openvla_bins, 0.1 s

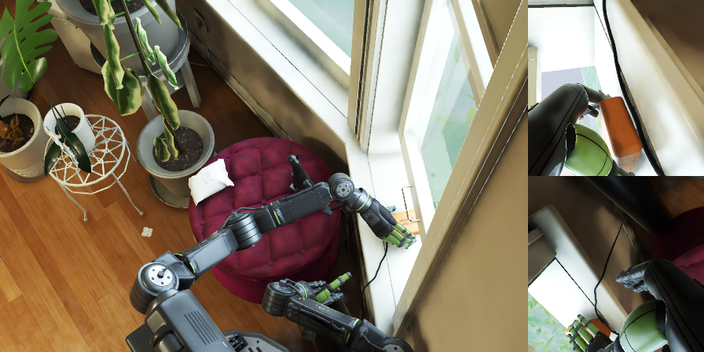R 200 280 1553, 87 -38 33, -9 54 84, 96, tips 15 -12 123, 21 105 124, 4 106 125, -12 107 122, -28 104 102. L 382 142 1721, 80 8 59, -25 -85 46, 96, tips 15 10 124, 21 -107 123, 4 -104 125, -12 -104 121, -28 -102 104. Camera 2292, -9 -45 -89

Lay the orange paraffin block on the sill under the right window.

128 128 128 128 128 128 254 128 128 128 128 128 128 128 128 128 128 128 128 128 128 128 121 127 125 128 128 128 255 128 128 128 128 129 129 128 128 128 128 128 128 128 128 128
